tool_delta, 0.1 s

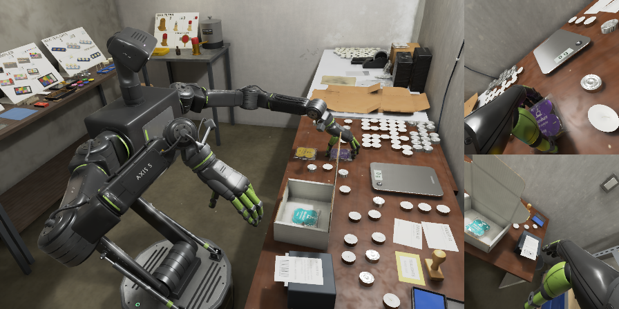R -35 522 581, 0 100 0, 92 0 -39, 96, tips 15 -12 123, 21 106 124, 4 106 125, -13 107 122, -28 104 102. L 385 748 1121, 3 100 0, -97 3 23, 87, tips 15 8 124, 21 -93 126, 4 -96 125, -13 -93 121, -27 -92 108. Base. Camera 761, -4 54 84, 100 8 0

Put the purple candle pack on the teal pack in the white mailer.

R501501500500500500500t500500500i500500500r500500500l500500500 L500500490500500500483t500485502i500504501m500504500r500502500l500500500 B500500500
